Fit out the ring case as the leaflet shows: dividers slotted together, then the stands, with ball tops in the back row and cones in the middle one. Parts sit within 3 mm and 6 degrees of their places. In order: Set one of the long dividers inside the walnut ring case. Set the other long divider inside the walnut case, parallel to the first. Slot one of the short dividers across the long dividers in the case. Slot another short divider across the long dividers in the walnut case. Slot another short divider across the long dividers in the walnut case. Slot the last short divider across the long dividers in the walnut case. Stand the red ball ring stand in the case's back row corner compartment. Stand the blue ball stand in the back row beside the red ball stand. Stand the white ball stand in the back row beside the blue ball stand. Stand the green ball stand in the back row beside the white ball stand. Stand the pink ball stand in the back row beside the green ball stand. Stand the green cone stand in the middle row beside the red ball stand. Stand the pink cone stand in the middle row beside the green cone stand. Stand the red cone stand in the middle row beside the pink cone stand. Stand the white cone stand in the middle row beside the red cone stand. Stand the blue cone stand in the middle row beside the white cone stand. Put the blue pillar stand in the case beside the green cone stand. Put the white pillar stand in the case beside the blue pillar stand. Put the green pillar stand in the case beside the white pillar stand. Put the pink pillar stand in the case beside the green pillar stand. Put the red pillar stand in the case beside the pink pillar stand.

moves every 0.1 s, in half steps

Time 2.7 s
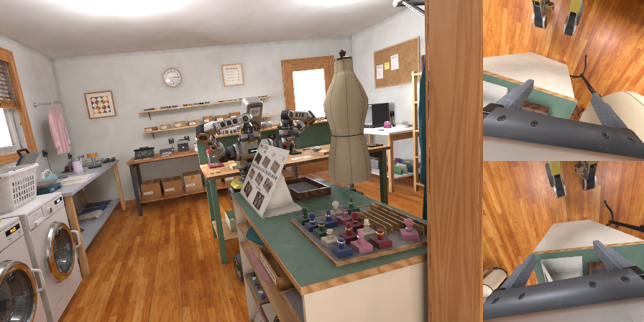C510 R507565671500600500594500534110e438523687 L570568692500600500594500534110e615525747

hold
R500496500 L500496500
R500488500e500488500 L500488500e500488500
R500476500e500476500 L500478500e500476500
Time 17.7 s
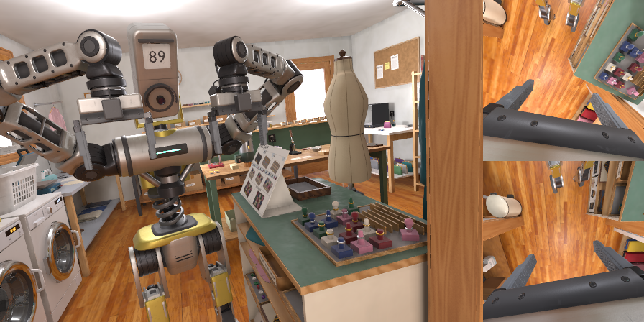C510 R438517391500600500590500543110e367476400 L498521418500600500590500543110e538478477

L502504500500498502500
L506508499499498506500e514518500
L512514498498496510500e522530500
L519518497500492512500e528536502
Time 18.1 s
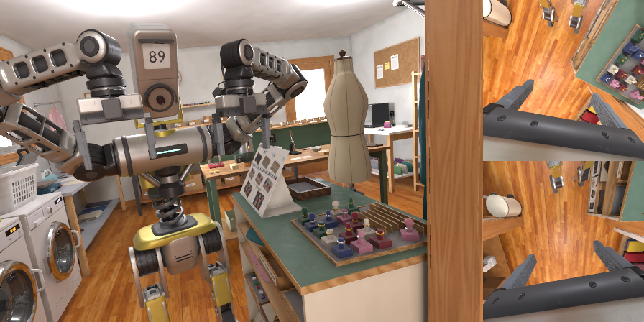C510 R438517391500600500590500543110e367476400 L500523418495600499589505546110e541481477

L523522498500490514500e532544505
L529528498497488516500e535554510
L536534500497484516500e538562516
L544538503499480518500e539568524
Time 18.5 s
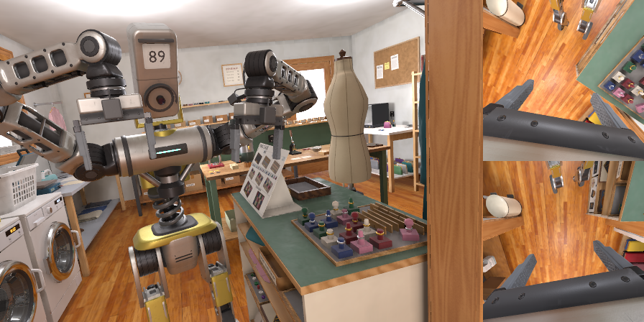C510 R438517391500600500590500543110e367476400 L507530417483598497582516555110e549493480

L552542506499476518500e537572532
L559546511499472516500e534574540
L566552519500468514500e529574547
L573556526502464512500e523572556
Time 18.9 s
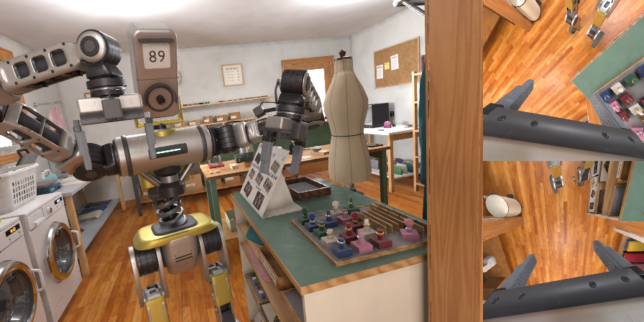C510 R438517391500600500590500543110e367476400 L521541421472596492565525572110e556509489

L578558533505462509500e518562568
L580558543505460505500e511554571
Re502502498 L583556554506458501500e504548576
Re500500498 L583552562509458497500e500536577
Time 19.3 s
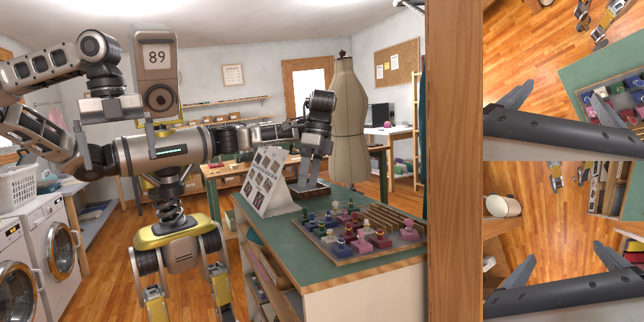C510 R438517391500600500590500543110e367477400 L539554431472595487538523589110e559522505

L582548568511460496500e492522576
L577542573511462492500e488510573
L573534574514464488500e485502567
L567526574514468486500e485492558
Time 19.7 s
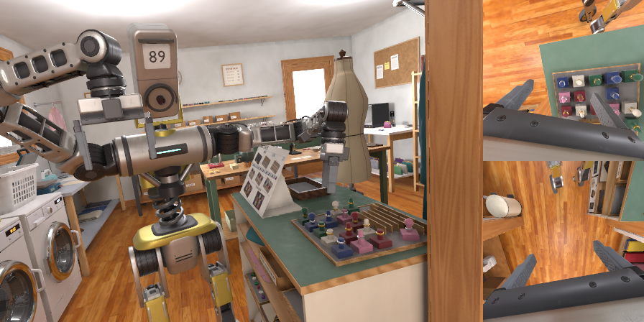C510 R438517391500600500590500543110e367476400 L556562447482598489512513598110e557525521

L560518570514472486500e486486552
L550510565512476486500
L543504560512478486500
L535500550510482485500
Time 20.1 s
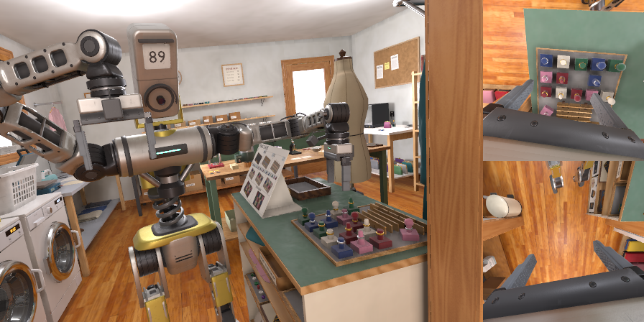C510 R438517391500600500590500543110e367477400 L567564461495600496494504600110e554521532

L526498539508488489500
L520498527507492493500e492486513
L512500516505494495500e495490507
L505500507e495496503
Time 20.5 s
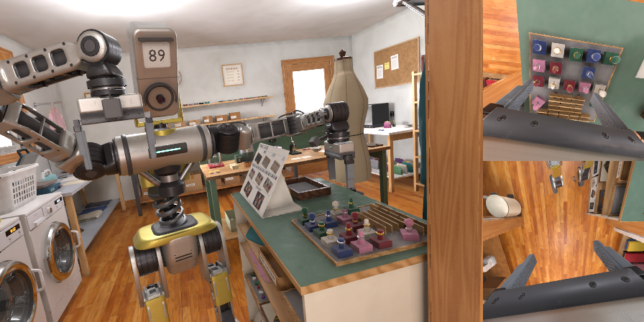C510 R438517391500600500590500543110e367476400 L571564466500600500488500599110e552519535

Le498500500
hold
hold
L517508507500494498460
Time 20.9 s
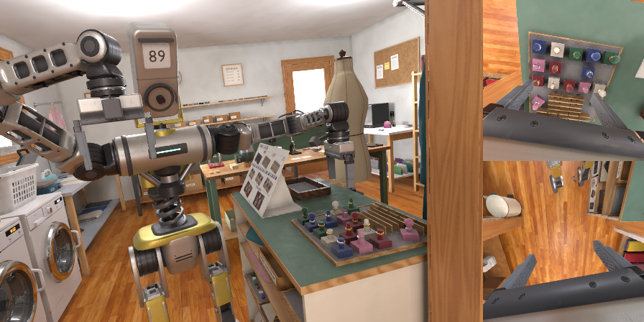C510 R438517391500600500590500543110e367476400 L571564466500600500488500599110e552519535

L534514514501488496460
L540516517501480494460
L538514516501472492460
L534514516502468490460
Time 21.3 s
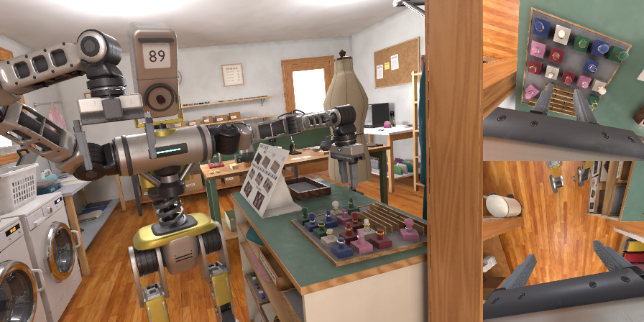C510 R438517391500600500590500543110e367476400 L580567470505600502471500596028e552518536

L530512513502468490472
L530512513504468490500
L530512515504468490500
L530512515503468492500
